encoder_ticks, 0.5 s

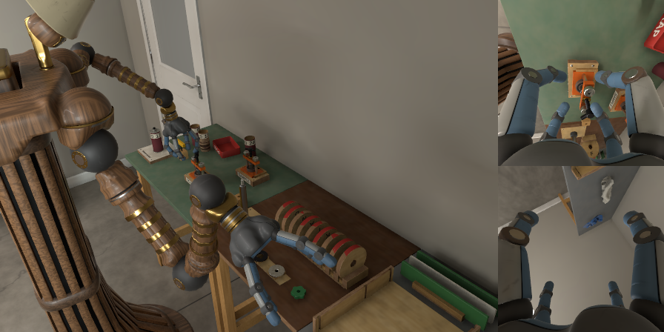R joints 51 30 15 132 -4 -106 -16, 369 -832 431, 37 -73 -57, 39 -44 81, 195, tips 0 -110 179, 109 0 179, 0 109 179, -109 0 179. L joints 80 97 -118 129 74 -52 -72, 513 385 155, 17 -12 -98, 56 83 0, 80, tips 0 50 179, 50 0 179, 0 -50 179, -47 -4 178. Torso joints 427. Base. Camera 15 -1404 1131, 36 78 -51, 89 -46 -7
2633,2392,2217,3551,2006,840,1862,195,0,-110,179,109,0,179,0,109,179,-109,0,179,2953,3156,708,3511,2888,1452,1231,80,0,50,179,50,0,179,0,-50,179,-47,-4,178,427,0,0,2048

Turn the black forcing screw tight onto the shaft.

2635,2392,2218,3552,2009,839,1861,195,0,-110,179,109,0,179,0,109,179,-109,0,179,2885,3094,731,3581,2763,1334,1602,80,0,49,179,50,0,179,0,-51,179,-51,1,179,427,0,0,2048
